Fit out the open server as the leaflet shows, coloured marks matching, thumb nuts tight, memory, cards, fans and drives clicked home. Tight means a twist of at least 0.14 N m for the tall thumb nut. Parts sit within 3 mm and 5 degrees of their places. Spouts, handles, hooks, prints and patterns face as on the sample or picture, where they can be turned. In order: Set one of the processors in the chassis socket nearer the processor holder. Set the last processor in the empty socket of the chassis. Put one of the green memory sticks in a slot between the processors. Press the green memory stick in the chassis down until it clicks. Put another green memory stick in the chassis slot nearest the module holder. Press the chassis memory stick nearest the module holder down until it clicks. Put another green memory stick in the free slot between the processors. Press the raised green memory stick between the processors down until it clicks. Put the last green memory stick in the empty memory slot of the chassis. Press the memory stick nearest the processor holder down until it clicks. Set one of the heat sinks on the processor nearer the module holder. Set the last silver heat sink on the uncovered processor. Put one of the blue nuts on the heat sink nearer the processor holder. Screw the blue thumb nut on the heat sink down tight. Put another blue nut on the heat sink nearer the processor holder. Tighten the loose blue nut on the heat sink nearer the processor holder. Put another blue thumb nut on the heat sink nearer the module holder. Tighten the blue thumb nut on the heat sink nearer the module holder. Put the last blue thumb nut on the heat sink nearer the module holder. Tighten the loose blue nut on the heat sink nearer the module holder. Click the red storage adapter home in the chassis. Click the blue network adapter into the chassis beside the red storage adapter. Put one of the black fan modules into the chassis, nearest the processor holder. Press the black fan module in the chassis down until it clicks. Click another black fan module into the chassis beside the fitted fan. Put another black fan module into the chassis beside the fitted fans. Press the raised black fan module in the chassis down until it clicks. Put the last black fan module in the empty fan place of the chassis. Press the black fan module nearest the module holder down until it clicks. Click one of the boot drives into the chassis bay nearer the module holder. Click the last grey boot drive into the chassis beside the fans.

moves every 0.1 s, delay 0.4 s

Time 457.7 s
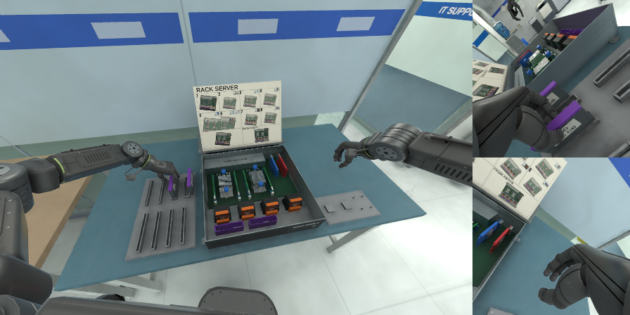C546 R593604345500600500508500600018t513524604i520554606m505555605r492534555l482533550e625544256 L429640350500600501401500483013t513475604i520448605m506449605r492466556l482467550e389561286

Lt506458475i496519490m499521488r500500497
Lt507457471i496522488m499523485
Lr500500498l501500498
Lr500500498
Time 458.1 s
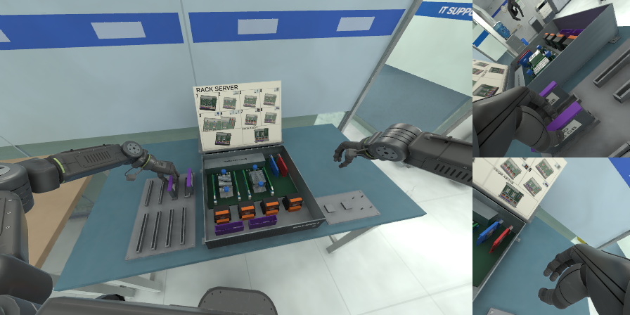C546 R593604345500600500508500600018t513524604i520554606m505555605r492534555l482533550e625544256 L429640350500600501401500483011t513474604i520451605m505451605r492466555l482467550e389561286

L500499499i495522488r500500498l501499498
Lr500500498l500500498
hold
Lr500500498l500500498
